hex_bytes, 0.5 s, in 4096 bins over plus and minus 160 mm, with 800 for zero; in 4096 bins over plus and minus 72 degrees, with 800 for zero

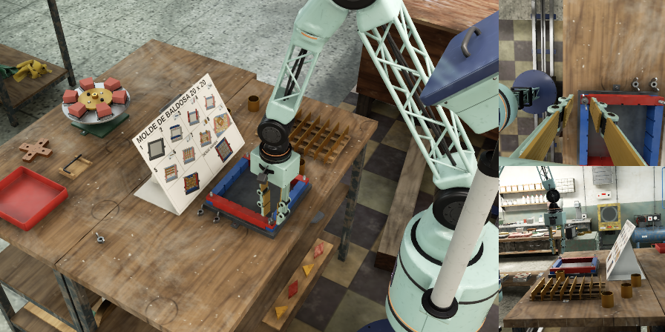R 68 1297 1192, 0 100 0, -79 0 62, 44. Base. Camera 1403, 0 68 73, 100 0 0

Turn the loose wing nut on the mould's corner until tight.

7DA84B9468017FF7E7C0A800800800
